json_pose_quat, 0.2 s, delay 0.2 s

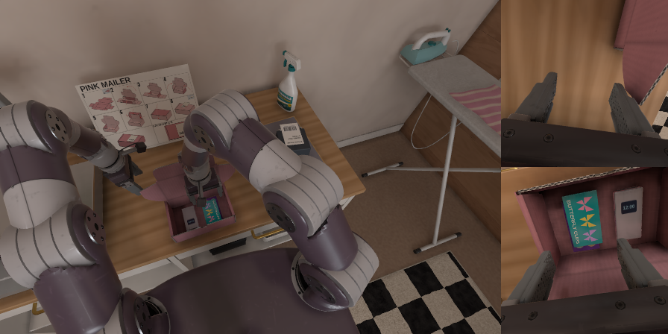R 432 21 933, -1 -1 -100, -8 100 -1, 80. L 526 230 968, 2 -17 -99, -100 -8 -1, 68. Base. Camera 43 -19 1677, 52 -15 -84, -27 -96 1
{"right": {"position": [0.432, 0.021, 0.933], "rotation": [0.006, 0.041, -0.999, 0.005], "gripper": 0.080}, "left": {"position": [0.526, 0.230, 0.968], "rotation": [0.053, 0.732, -0.676, 0.066], "gripper": 0.068}, "base": [0.000, 0.000, 0.000]}

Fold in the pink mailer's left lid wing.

{"right": {"position": [0.432, 0.022, 0.933], "rotation": [0.004, 0.041, -0.999, 0.004]}, "left": {"position": [0.526, 0.232, 0.968], "rotation": [0.054, 0.732, -0.676, 0.068]}}
